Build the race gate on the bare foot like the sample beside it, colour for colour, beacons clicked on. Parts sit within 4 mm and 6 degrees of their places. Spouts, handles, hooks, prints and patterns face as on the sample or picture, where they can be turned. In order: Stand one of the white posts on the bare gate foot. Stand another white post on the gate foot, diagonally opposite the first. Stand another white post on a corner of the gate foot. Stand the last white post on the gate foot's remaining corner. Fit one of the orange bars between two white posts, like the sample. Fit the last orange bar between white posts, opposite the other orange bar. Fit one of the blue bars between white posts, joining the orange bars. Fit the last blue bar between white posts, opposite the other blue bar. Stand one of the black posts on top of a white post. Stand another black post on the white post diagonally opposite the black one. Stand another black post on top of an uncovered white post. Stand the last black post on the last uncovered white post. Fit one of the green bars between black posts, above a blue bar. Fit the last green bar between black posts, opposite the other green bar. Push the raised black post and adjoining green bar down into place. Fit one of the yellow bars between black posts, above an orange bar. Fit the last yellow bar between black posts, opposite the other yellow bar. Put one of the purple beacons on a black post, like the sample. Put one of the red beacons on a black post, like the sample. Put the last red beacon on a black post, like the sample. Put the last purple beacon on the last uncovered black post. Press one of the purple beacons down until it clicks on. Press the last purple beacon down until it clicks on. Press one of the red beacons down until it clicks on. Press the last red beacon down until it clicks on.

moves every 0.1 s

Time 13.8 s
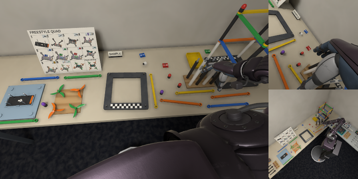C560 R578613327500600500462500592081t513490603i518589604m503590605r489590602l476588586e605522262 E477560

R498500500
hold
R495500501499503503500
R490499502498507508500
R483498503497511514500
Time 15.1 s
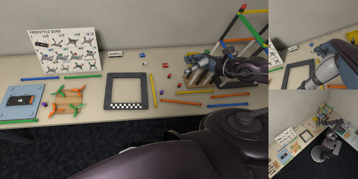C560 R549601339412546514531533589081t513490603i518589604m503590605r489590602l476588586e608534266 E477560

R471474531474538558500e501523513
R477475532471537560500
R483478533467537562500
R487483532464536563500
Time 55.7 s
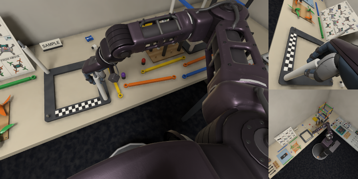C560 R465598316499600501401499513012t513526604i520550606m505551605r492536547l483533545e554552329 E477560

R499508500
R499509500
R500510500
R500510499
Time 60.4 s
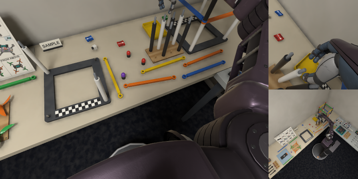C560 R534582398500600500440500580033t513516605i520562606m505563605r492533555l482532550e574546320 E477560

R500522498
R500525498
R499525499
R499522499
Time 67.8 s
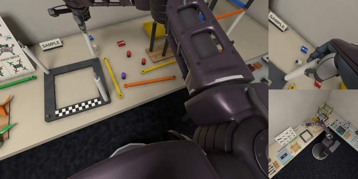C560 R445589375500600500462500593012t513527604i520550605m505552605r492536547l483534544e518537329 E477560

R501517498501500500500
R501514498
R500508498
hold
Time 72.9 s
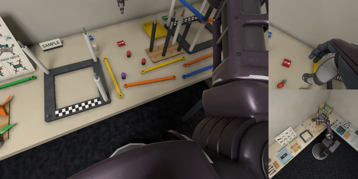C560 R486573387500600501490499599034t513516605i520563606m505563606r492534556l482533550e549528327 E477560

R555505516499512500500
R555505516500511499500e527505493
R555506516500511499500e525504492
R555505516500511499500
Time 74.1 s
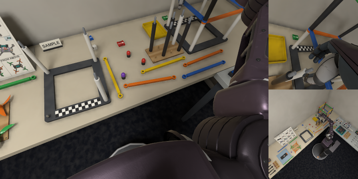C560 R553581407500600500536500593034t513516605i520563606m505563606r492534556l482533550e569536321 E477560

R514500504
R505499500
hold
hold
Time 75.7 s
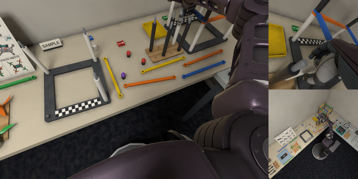C560 R557601408500600501539499592034t513516605i520563606m505563606r492534556l482533550e569545322 E477560

R500502499
hold
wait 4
R500498498
hold
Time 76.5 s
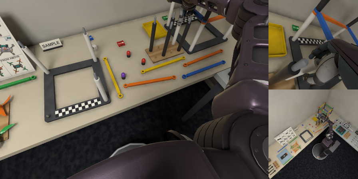C560 R557601408500600501539499592034t513516605i520563606m505563606r492534556l482533550e569545322 E477560

hold
R499499499
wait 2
Rt500505500i499494500m501494500
hold
Rt500505500i500494500m500494500
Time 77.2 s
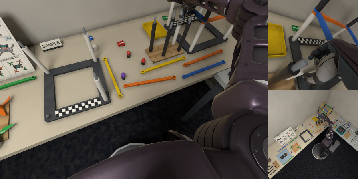C560 R557601408500600501539499592027t513519605i520559606m506559606r492534556l482533550e569545322 E477560

Rt500504500i500494500m500494500
R499499499t500504500i500494500m500494500
Rt500504500i500494500m500494500
Rt500504500i500494500m500494500
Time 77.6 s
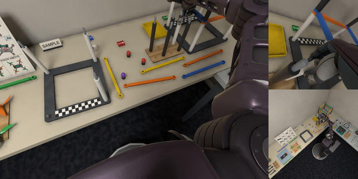C560 R557601408500600501539499592017t513523605i520553606m505553606r492534556l482533550e569545322 E477560

Rt500499500i500494500m500498500
Rt500504499i500498499m500497498
Rt501510497i499496498m500496497r500500498l500500499
Rt502517495i499495497m499494497l500500498
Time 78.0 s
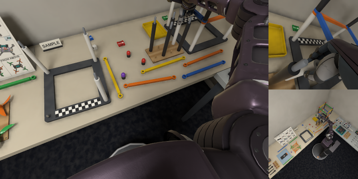C560 R557601408500600501539499592015t513523605i520550606m506550605r492534555l482533550e569545322 E477560

Rt501518495i498493498m499493497r500500497
R499495498t501516495l501500498
R499487498m500492497r500500498l501501498
R497477500i499492497r500500498e498488501
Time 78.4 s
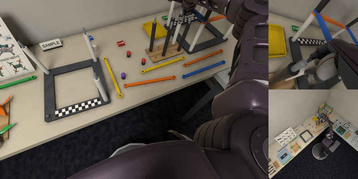C561 R557599408500600501539499592013t513525604i520550606m505550605r492534553l483533547e570544322 E477560

R494470504r500500498l500500498
R488462507
R483455509r500500498l500500498
R478450510
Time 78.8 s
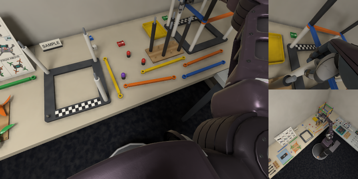C560 R553586411500600501539500592013t513525604i520550606m505550606r492533550l482533545e565539324 E477560

R474446510500499499500
R469447506500498499500r500501498l500501499
R465449502500497500500
R459456496500497500500
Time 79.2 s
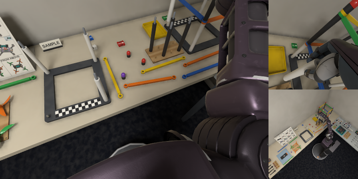C561 R542566414500600500536500593013t513525604i520550606m505550606r492534548l482534544e552531327 E477560

R454464490500496500500e477479498
R449475482500494500500i498492497r499501499l500501499e489480496
R447487475500493500500e499481493
R449500469500493500500e505484493
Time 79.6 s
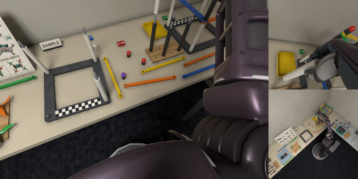C560 R523555409500600500530500596013t513525604i520550605m505550606r491535547l482535543e547523326 E477560

R450510465500493500500e506486494
R452515464500492500500e504491496
R453517463499491500500e501494497
R453516462499490500500
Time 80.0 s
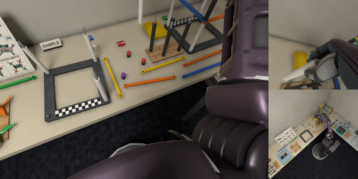C560 R504560396501600501519499598013t513525604i520550605m505550606r491535547l482535543e548518324 E477560

R453515462500489500500
R452514461500487501500
R453513461499485501500e489498501
R454512460499484500500e487497501
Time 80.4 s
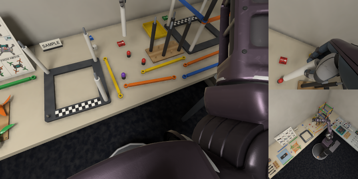C560 R485566381500600501502499600013t513525604i520550605m505550606r491535547l482535543e545518324 E477560

R454511460500483500500e484497501
R454510460500482500500e484499501
R455509460499480500500e482500501
R456507460499479500500e482500501
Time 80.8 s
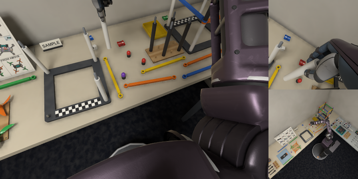C560 R468570366501600501478500598013t513525604i520550605m505550606r491535547l482535543e538517325 E477560

R457507459500479500500e481501501
R459507459500479501500e479502501
R459508458500479500500e478506502
R459508457499479500500
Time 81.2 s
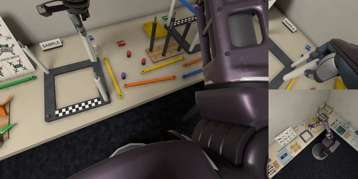C560 R451574350501600501451500587013t513525604i520550605m505550606r491535547l482535543e529518325 E477560

R459509455499479500500
R460509453500480501500
R461510452500480501500
R462511451500481500500e468504494
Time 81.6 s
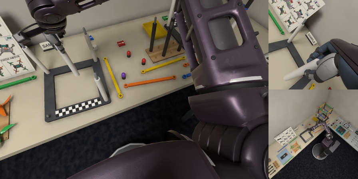C560 R435577333500600500429500570013t513525604i520550605m505550606r491535547l482535543e518521325 E477560

R464512451500482500500e466504492
R465511450500483500500e465505490
R465510451499483500500e465508489
R464510452500485500500e463510487
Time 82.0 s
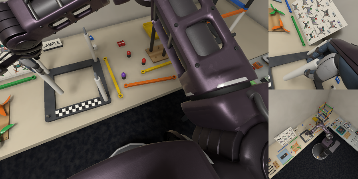C560 R423582316501600500416500554013t513525604i520550605m505550606r491535547l482535543e504523322 E477560

R464509453500488500500e463520488
R468506460500491501500e468527490
R475504469e475528492
R484501481500498501500e484519494
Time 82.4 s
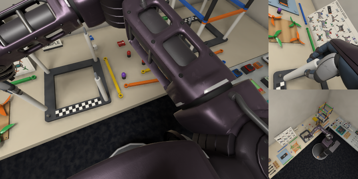C560 R408585298500600500408500539013t513525604i520550605m505550606r491535547l482535543e491531317 E477560

R493499491500499500500
hold
hold
hold
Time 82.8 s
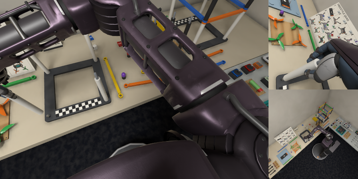C560 R406585296501600500408500539013t513525604i520550605m505550606r491535547l482535543e489533316 E477560

R500500499
hold
R500501499
hold
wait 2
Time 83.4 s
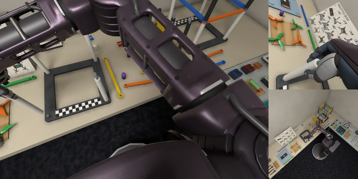C560 R406585296500600500408500539013t513525604i520550605m505550606r491535547l482535543e489534316 E477560

Rt500515496m500493497r500501500l501499501
hold
hold
Rl500499501
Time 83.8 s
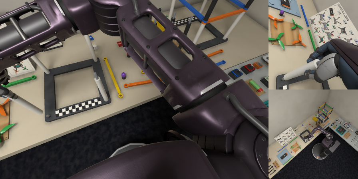C560 R406585296501600500408500539013t512525605i520550605m506550606r491536547l482534543e489534316 E477560

Rm499494497
Rt502515495
hold
hold
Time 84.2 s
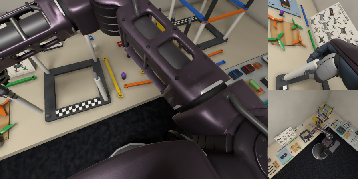C560 R406585296501600500408500539013t512525604i520550605m505551605r491536547l482534544e489534316 E477560

hold
R500506500e500510502
R501513500e500522504
R501519500e500528504
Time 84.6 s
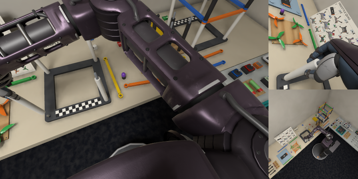C560 R406588297501600500408501539013t512525604i520550605m505551605r491536547l482534544e489538317 E477560

R500519499e501526503
R500517499501500501500e499521501
R500514499
R500509499
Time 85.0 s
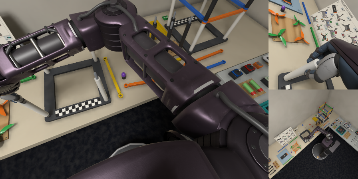C560 R407595296500600501408500539013t512525604i520550605m505551605r491536547l482534544e489546318 E477560

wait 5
R501499499
hold
hold
hold
hold
R499500499
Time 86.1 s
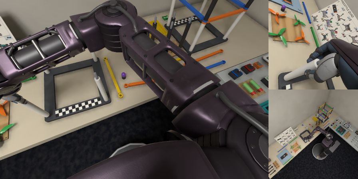C560 R407595296500600501408499539013t512525604i520550605m505551605r491536547l482534544e489546318 E477560

hold
R499501499
R500501499
R500501499
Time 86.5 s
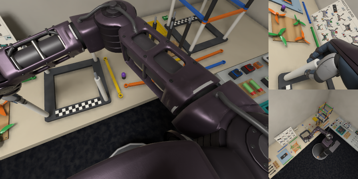C560 R406595296500600501408500539013t512525604i520550605m505551605r491536547l482534544e489547318 E477560

R500501499
R500501499
R500502499
R501502499
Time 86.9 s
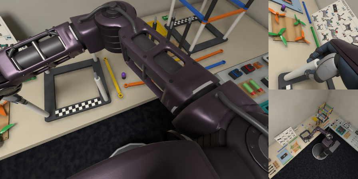C560 R406596296500600501408500539013t512525604i520550605m505551605r491536547l482534544e489547318 E477560

R500503499
R500504499
R500505499
R501506499e502509501
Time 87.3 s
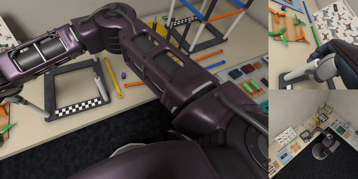C560 R406597296500600501408499539012t512525604i520550605m505550605r491536547l482534544e489548318 E477560

R501507500e502512501
R500508500e501514500
R500509500e501511500
R500510499e500511499
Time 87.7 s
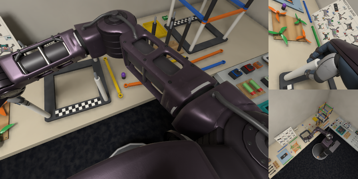C560 R406599297499600501408499539012t512525604i520550605m505550605r491536547l482534544e489552318 E477560

R500510500e501507500
R500510500
R500509500
hold
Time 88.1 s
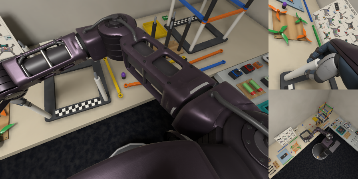C560 R406601297499600501408499539012t512525604i520549605m505550605r491536547l482534544e489553318 E477560

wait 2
R500504500t501507498i499496499m500497499
R500502500t500501500i500500501m500500501
R500501500t500498500i500502500m500502500
Rt500496500i500504500m500504500
R500500499t500494500i500509499m500508499r500500501l500500501
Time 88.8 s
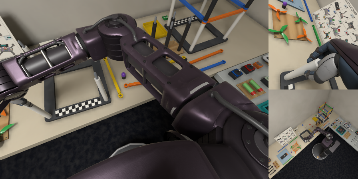C560 R407601296500600501408500539017t512522604i520552606m505552605r491536547l482534544e489553318 E477560

R500498499t500494500i500509499m500508500r500499504
R500492499t501498500i500506500m500505500r500499503l500499504
R500486499t501501500i500502500r500497504
R500481499r500499503
